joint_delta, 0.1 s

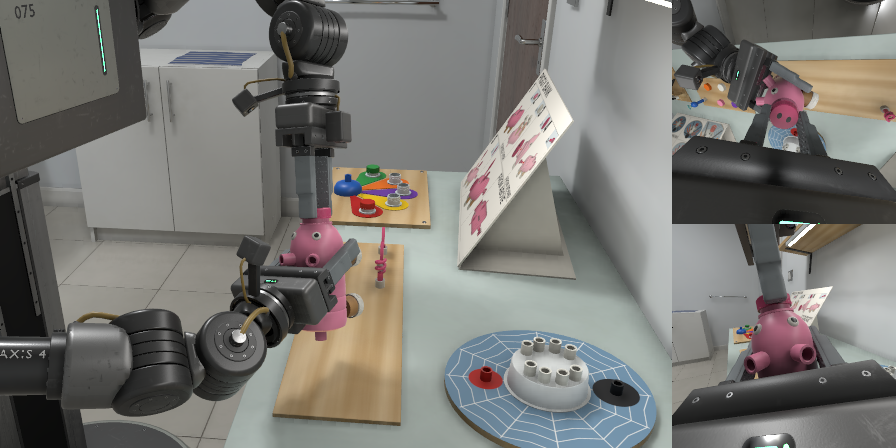R joints 44 39 -65 90 -8 39 -140, 557 -73 939, 16 97 17, 95 -20 23, 65. L joints 125 -6 -133 94 -24 17 -163, 544 -71 993, 17 -32 -93, 5 95 -32, 37. Torso joints 700. Camera 832 -777 1305, -32 86 -40, 94 35 1

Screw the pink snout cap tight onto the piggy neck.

R506499497495493510504490 L500499498501502497492464
